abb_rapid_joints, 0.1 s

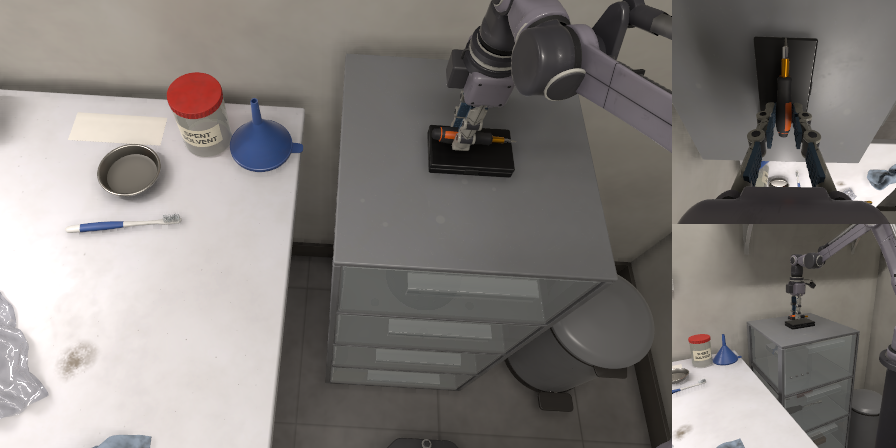R joints 34 31 117 0 89 -79, 430 -286 938, 1 0 -100, -71 70 -1, 21. Camera 224 168 1525, 32 -33 -89, -67 -74 3
MoveAbsJ [33.8,30.7,117.5,0.4,89.4,-79.1], vmax, fine, tool0;
g_MoveTo 20.8;

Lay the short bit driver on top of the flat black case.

MoveAbsJ [33.8,31.3,118.8,0.3,89.4,-79.1], vmax, fine, tool0;
g_MoveTo 0.0;
